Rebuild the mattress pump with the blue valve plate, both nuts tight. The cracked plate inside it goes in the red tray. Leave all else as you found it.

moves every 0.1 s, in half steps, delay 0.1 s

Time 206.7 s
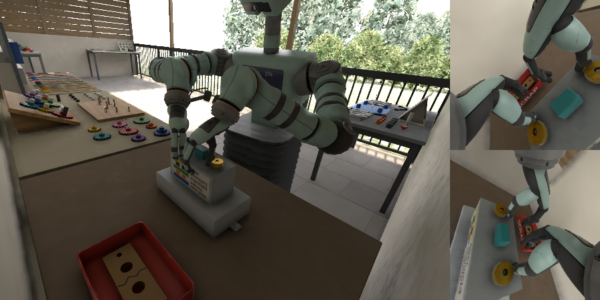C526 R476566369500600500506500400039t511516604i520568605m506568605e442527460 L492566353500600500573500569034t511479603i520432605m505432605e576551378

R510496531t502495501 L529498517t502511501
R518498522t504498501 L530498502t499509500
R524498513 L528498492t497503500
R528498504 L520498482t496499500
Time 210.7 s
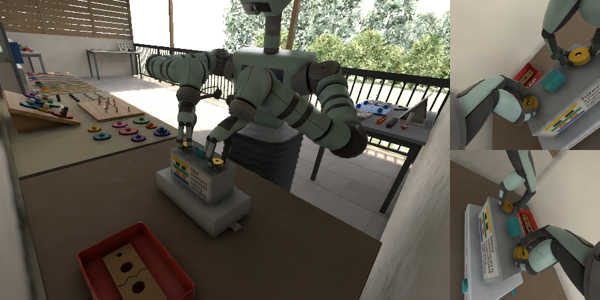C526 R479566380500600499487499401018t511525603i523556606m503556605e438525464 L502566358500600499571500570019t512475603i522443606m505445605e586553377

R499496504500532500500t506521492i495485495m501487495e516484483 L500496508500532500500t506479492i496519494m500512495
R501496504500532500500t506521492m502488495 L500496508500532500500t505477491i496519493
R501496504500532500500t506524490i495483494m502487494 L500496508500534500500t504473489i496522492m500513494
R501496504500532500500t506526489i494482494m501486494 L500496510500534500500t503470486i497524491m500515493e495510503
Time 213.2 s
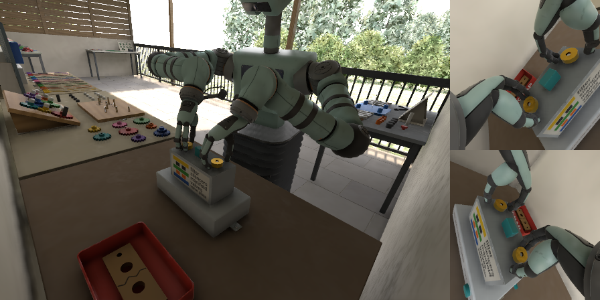C526 R479565379499600501482501402041t513512605i520566605m505566605e440523462 L501565358500600500575500566042t513488604i520434605m506433605e587553377

R500498502498422498500t500503500i500497500m500497500 L500496502500422500500t500497500i500503500m500502500
R500498502498452498500t500508500i500491500m500492500 L501498504500452500500t500492500i500508500m500508500
R499500504t500512500i500488500m500488500 L501500504t500488500i500512500m500512500
R502500502500498500500t500509500i500492500m500492500 L502500502500498500500t500489500i500511500m500512500
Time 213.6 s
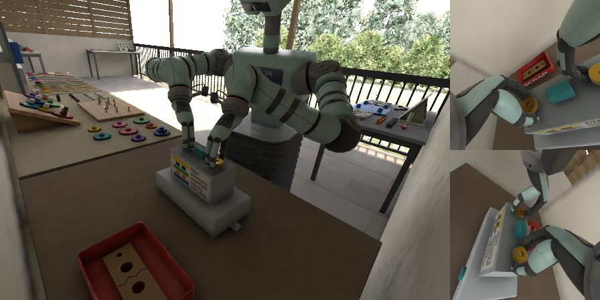C526 R479566379500600500526500404032t513517605i520561606m505561605e436528466 L501565358500600500538500592033t513484604i520439605m506438605e580550377

Rt501509497i499495498m500496498 Lt500497500i500503500m500505500
Rt502523491i498488496m500490495 Lt500494499i499505499m499503499
R501496506t505537480i497481492m499483491 L503498505t502476492i498513496m499511495
R501496506t505538479i497479492m499482491 L503498507t504462481i497521492m499519491
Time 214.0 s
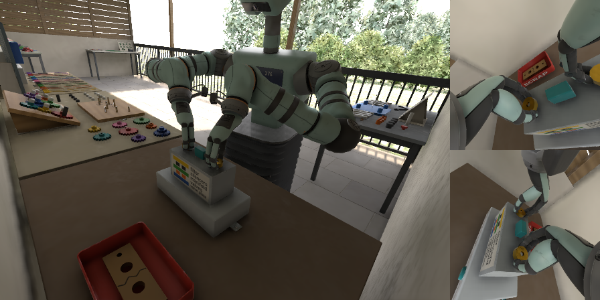C526 R479566379500600500527500404021t513524603i520558605m505557604e436529466 L501566358500600500538500592023t513479605i521443606m505443606e579550377

Rt505539478i497475490m499479490 L505496507500502500500t505459477i496523490m499522489
R501494504500512500500i497474490 L505496505500514500500t506459476i495525490m498524488
R503494505500526500500 L503496505500526500500i496526489
R503494503500532502500t506536479i490481492m505483492 L505496503500530500500t505461477
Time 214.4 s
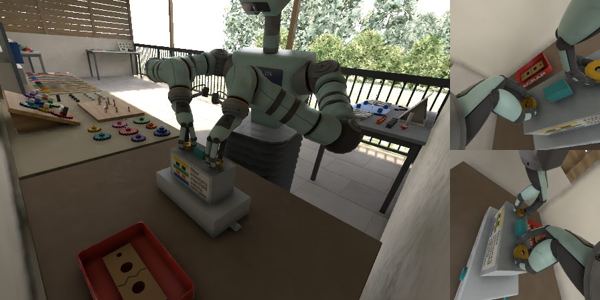C526 R479566380501600500520500402014t512527603i528553604m499553603e436529466 L501566358500600500545500589019t514475604i521444606m505443605e580550377

R502494502500532502500t507532483i490484494m506484493 L503496503500532500500t502465481i495523491m498522490
R499494504500532500500t508528487i491486495m506486494 L503496505500532500500t500468484i497521492m498519491
R499496504500534500500t508526488m505486494 L503496505500532500500t498471487i499520493m499517493
R500496502500534500500t507522491i493485494m501487494 L503496503500534500500t497474489i499519494m502516493e511514505
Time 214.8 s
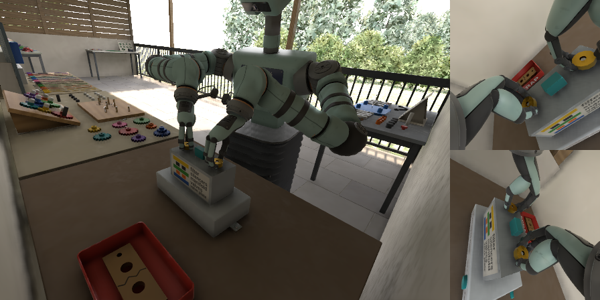C526 R479566380500600500496500400017t510526603i524555605m504557605e437526465 L501566358500600499564500577019t517475604i518443606m502444605e584551377

R500496502500532500500t507520493i493486495m501488495 L503496503500534500500t495475490m502515494
R499496504500532500500t508518493i494487495 L503496505500534500500t493477491i497518494m502513494
R499496504502534500500t508520493 L503496505500534500500t490479492m501512495
R499496504502534500500t509524490i495484494m501485494 L503496507500534500500t488480492
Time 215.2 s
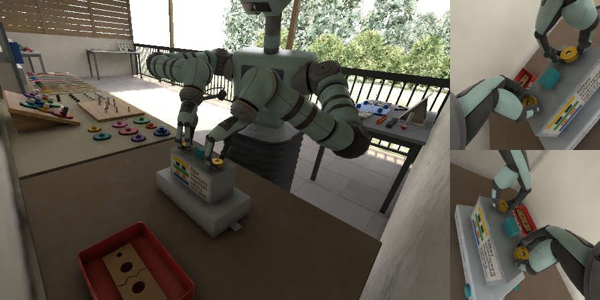C526 R480566380500600499473500404019t510525603i523556605m504557605e439524463 L502566358500600499581500559018t521475604i520442606m504445605e587553377

R499496504500534502500t509529487i494482493m501483493 L503496507500534500500t487480492i499518494
R499496506500534502500t510531485i494480492m501482492 L503496507500534500500t487479491
R499496504500532500500t508525489i495484494m501486494 L503496507500534500500t493483494i499515496m500509496
R497496503500528500500t503509498i498494499m500495499 L501496506500530500500t496494499i499505499m500503499
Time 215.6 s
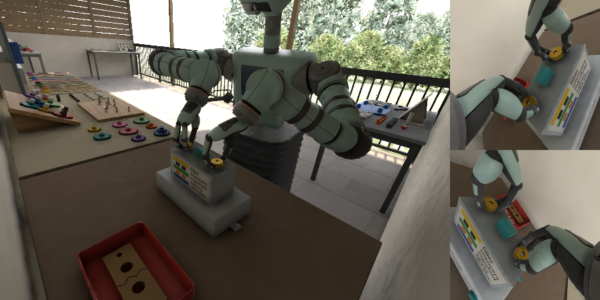C526 R479566380500600500450499414019t510525604i521557605m505556605e442521459 L501566358500600499592500538018t522475604i521442606m504445605e589554377

R500494502500522500500t499500500i502499500m499501500 L499494506500524500500t499501500i499499500m500499500
R502494502500516500500t500499500i502501500m499503500 L499494504502518500500t499502500i499498500m501498500
R500494502500510500500t501502500i501499500m499501500 L499492504502514500500t498501500i499500500m501500500
Rt502501500i500500499 L499492504500508500500t498501500i499500500m501500500
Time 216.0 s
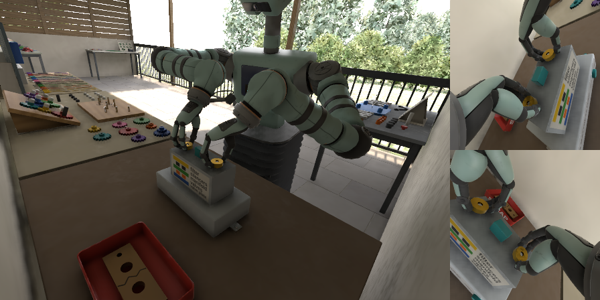C526 R479566379500600499438500422023t508522604i523557605m504558605e445519456 L501566358500600500597500524022t523476604i520439606m504443605e588554377

R500494502500502500500t502498499i500503499m500503500 Lt498504500i500497500m500497500
Rt503491500i500510500m500510500 Lt494511501i500492499m501490500
Rt504489500i498509500m501508500 Lt490513500m501488499
L499496504t492508500i500497499m501493499
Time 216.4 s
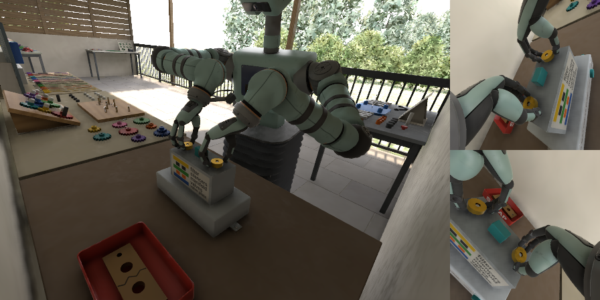C526 R479565379500600500437500423034t511517604i523563605m504564605e446518456 L501565358500600500598500522034t520483604i519435606m505437606e588553377

Rt501497500i497502500m501501500 Lt496502500m501499500
Rm501500500 Lt498499500
Li501501500
Lm500501500
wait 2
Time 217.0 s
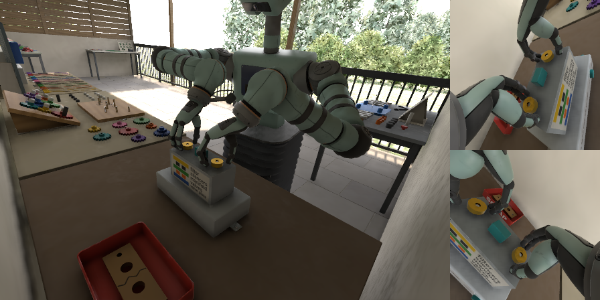C526 R479565379500600500437500423042t512512604i520567605m505566605e446518456 L501565358500600500598500522041t513487604i520434605m506434605e588553377

R501498504500464500500 L500498502500464500500e496504501
R501498504500430500500 L500498502500430500500
R497496503500418500500 L499496504500418500500
R497496503500416500500 L499494506500416500500e474488498
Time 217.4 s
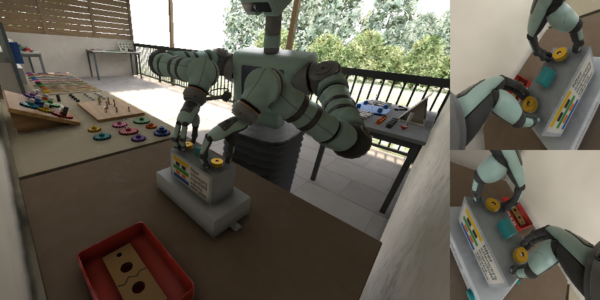C526 R479565379500600500466500406042t512512604i520567605m505566605e442522460 L501565358500600500585500553041t513487604i520434605m506434605e588553377

R500496502500416500500 L499496504500416500500
R500496502498422500500t500503500i500497500m500497500 L502498502500422500500t500497500i500503500m500503500
R500500502498450498500t500509500i500492500m500492500 L502498502500452500500t500492500i500509500m500509500
R499502504t500512500i500488500m500488500 L501498504t500488500i500512500m500512500
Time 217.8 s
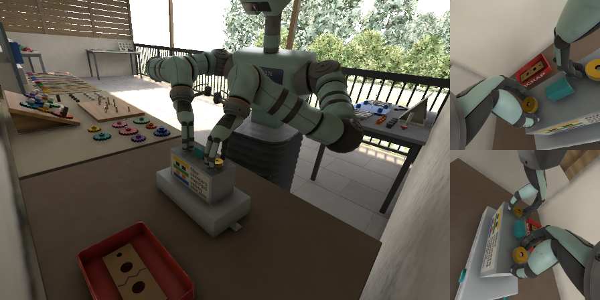C526 R479565379500600500524500403039t513513604i520565605m505564605e437528466 L501565358500600500541500591038t513486604i520435605m506435605e581550376

R502500502t500511500i500489500m500490500 L502498502500498500500t500489500i500508500m500510500
Rt500505500i500501500m500498500 Lt501491498i499504499m500504498
Rt501508498i499495499m500495498 Lt502477492i498511496m499510495
R501496506t503526490i498487496m500488494 L501498504t505463480i497519492m499517490
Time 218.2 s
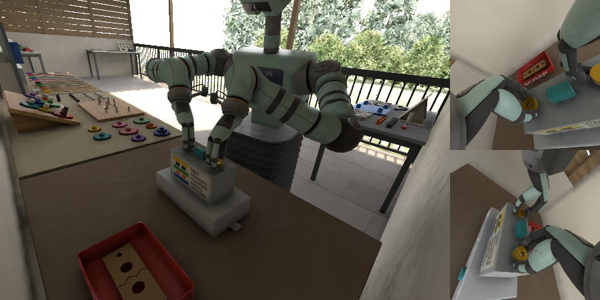C526 R479566379500600500527500404024t512521605i520559606m505557606e436529466 L501566358500600500538500592023t513478604i520442606m506443605e580549376

R501496506t505535483i497480493m499482491 L503496505t505461478i497521491m499519490
R501496506500502500500t506536480i497478491m499480489 L503496507500502500500t506460477i497524491m499521490
R501496506500514500500t506536479m499479489 L501496506498514500500i496525490
R501496504500526502500i498477491 L501494506500526500500
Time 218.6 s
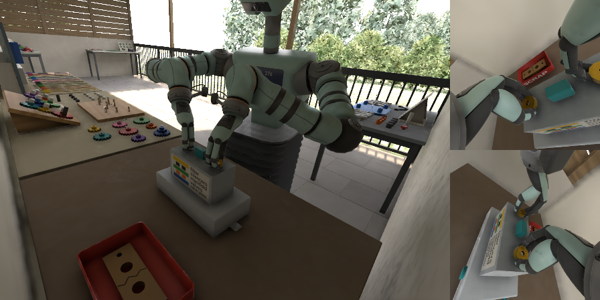C526 R479566380500600500525500403019t511525603i520558605m504556605e436529466 L501566358500600500540500592018t513475604i525445605m506444604e580549376

R501494504500532502500m502480490 L501494504500530500500t505463479i490517493
R501494504500532500500m505483492 L502496502500532500500t503468483i489515494m500518492
R505494503500532500500t508532482m504487494 L502496502500534502500t502471486i491514494m500516493
R509494504500532500500t508529485i492479492m501487494 L503496503500534502500t501473488i494516494m501515494
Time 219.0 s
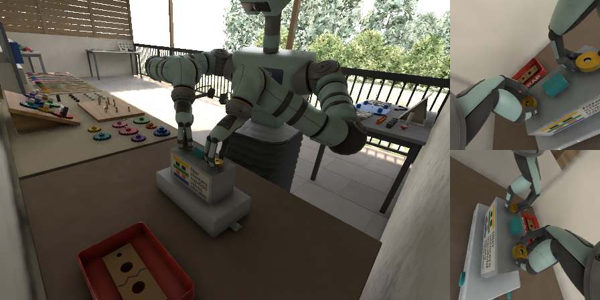C526 R478566380500600500502500400015t510527602i526557605m504553604e436527466 L501566358500600500560500580018t516475604i523444605m504444605e584551376

R507494504500532500500t509526487i492481492m500488494 L501496504500532500500
R507496504500532500500t510523489i492482493m500488495 L501496504500532500500t498474488
R507496504500532500500t511522490i493483493m500489495 L501496504500534500500t497472487i496519493m501516493
R505494505500532500500t513522491i494483494 L503496503500532500500t497471486i497519493m499518492
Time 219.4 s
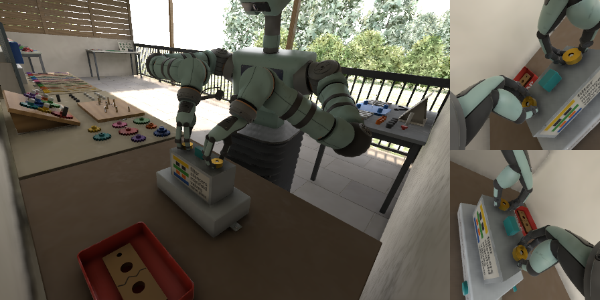C526 R479566380500600500478500402016t506527602i523557605m504555604e438524463 L501566358500600500578500563018t518475603i520444605m505443605e587552377

R505494505500534500500t515524490m500487495 L505496503500532500500t496470485e501510504
R505494505500534500500t515528486i495479492m500485493 L505496503500532500500t495469485i497520493
R503494505500534500500t516529485 L505496503500532500500t493470485
R503494503502534500500t513523490i496483494m501488495e521480480 L505496503500532500500t497477490i498516495m502514494
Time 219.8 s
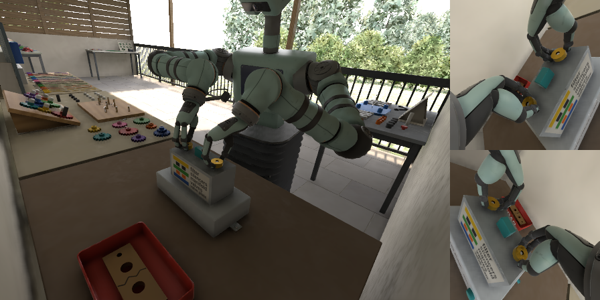C526 R479566380500600499456500410016t506527602i522557605m504555604e441522460 L501566358499600500590501543016t521473603i520443605m502445605e589553377

R503494503502528500500t505508498i498494499m500496499 L502496502500528500500t496492498i499506499m501504499
R504494501500522500500t500499500i501500500m500502501 L501494504500522498500t497501500i500501499m500499500
R506492499500516502500t500498500i501502500m499503501 L501494504500516498500t496502500i500500499m500497500
R504492501500512502500t501501500i501500500m500501500 L499492504500512500500t496500500i500502499m500499500
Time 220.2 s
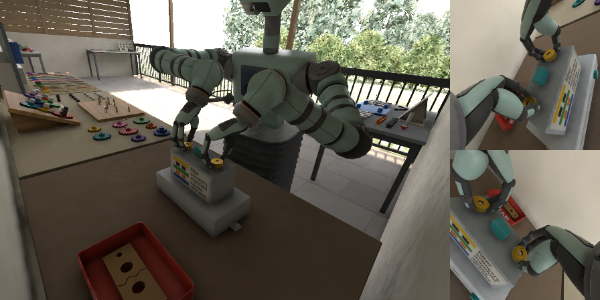C526 R479566380500600500440500420019t504525602i522558605m504555604e444518457 L501566358500600500597500526019t524474603i520441606m502445605e589553377

Rt502501500i500501500m500501500 Lt497501500i500501500
Rt502498500i500503500m500504500 Lt497503500i500498500m500497500
Rt506488501i499510500m500511500 Lt494512501i500491500m501490500
Rt509486502i498508500m501511500 L502496502t490514501i500489500m502488500
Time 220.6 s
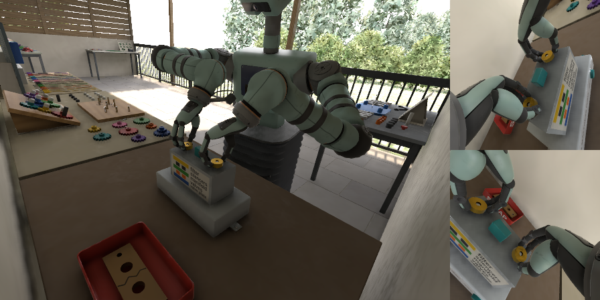C526 R479565380500600500437500422024t504523602i523561605m504559605e446517456 L501565358500600500597500522024t522478603i520440605m502442605e588553377

Rt508489501i498504500m501506500 Lt491511501i500494500m502493500
R500496502t504496501 Lt495504500i499500500m502498500
Rt501500500i499499500 Lt498500500i500502500m501501500
Lt500498500
Rt500501500
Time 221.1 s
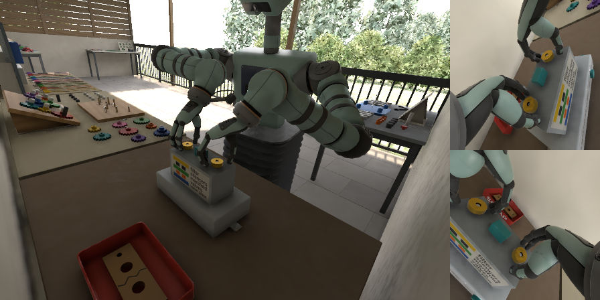C526 R479565379500600500437500422042t513512604i520567605m505567605e446517456 L501565358500600500598500522042t513488604i520433605m505433605e588553377

Lt500499500
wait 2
R501498504500466498500 L500496502500466500500
R501498504500430498500 L500496502500430500500e494496499
R497496503500416500500 L499496506500418500500
R497496503498416500500 L499496506500416500500
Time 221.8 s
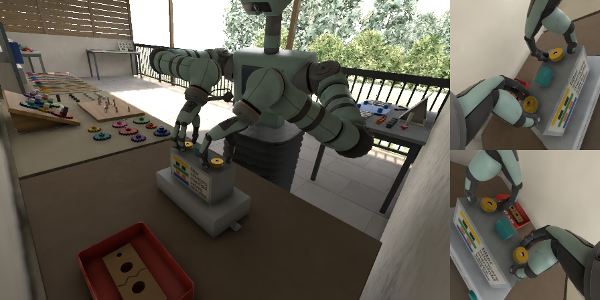C526 R479565379500600501459501409042t513512604i520566605m505567605e442521460 L501565358500600500588500547041t513488604i520433605m505433605e588552377

R500496502498416500500 L500498502500416500500
R500498502498422500500t500503500i500497500m500498500 L500498502500422500500
R500498502498452500500t500508500i500492500m500493500 L502498502500452500500
R499500504500482500500t500512500i500488500m500489500 L502498502500484500500
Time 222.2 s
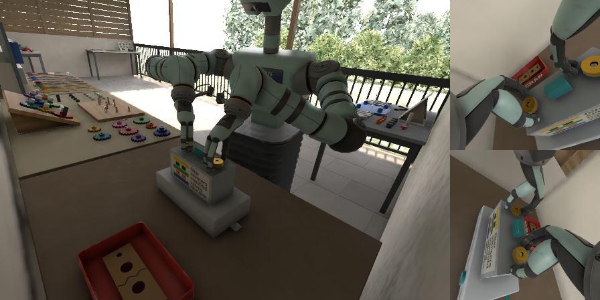C526 R479565380500600500520500402041t513513604i520566605m505566605e436527466 L501565358500600500545500589041t513488604i520433605m505433605e581548376

R502500502t500511500i500489500m500489500 L502498502
Rt500502500i499499500m500501500
Rt502514495i498493497m500496497
R501498506t504531486i498485494m500488494
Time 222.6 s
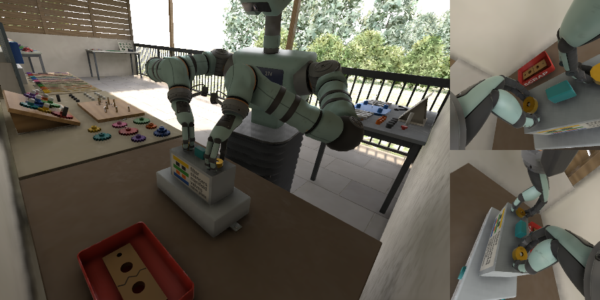C526 R479566379500600500527500404024t513521605i520558606m505558605e436528466 L501566358500600500538500592041t513488604i520433605m505433605e580548376

R501498506t505538479i498479492m500482492
R501496506500504500500t505535481i498478492 L502496502500502500500
R503496505500514500500t505537479i496474490m499479491 L503496503500514500500
R503496505500526500500 L503496505500526500500
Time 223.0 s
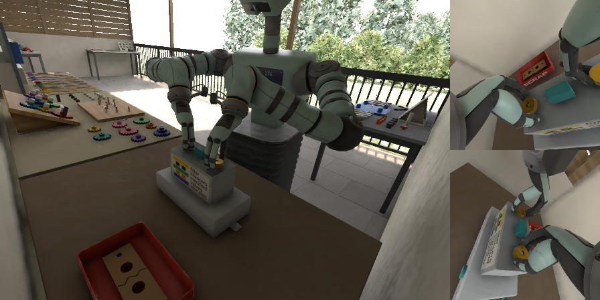C526 R479566380500600500526500403020t513526603i522559605m505558604e436528466 L501566358500600500539500592041t513488604i520433605m505433605e580548376

R503496505500530500500 L501496504500530500500
R499496504500532500500 L500496502500532500500e513516505
R497496503500534500500 L500496502500532500500
R499496504500534500500 L499496504500530502500
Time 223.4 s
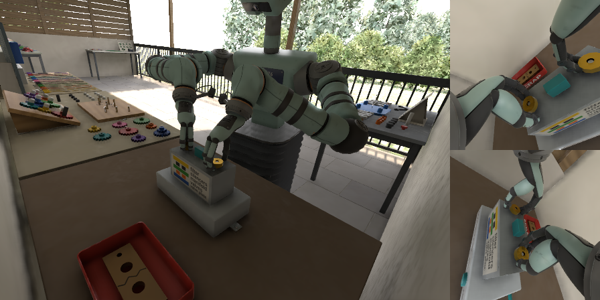C526 R479566380500600500505500400019t508526603i520558605m503557604e436526466 L501566358500600500558500582041t513488604i520433605m505433605e584550376

R499496504500532502500t512537479 L501496504498530502500
R499496504500532502500 L499496504498532500500
R497496505500534500500 L499496504500532500500
R497496505500534500500t516535480i497478492 L499496504500532500500
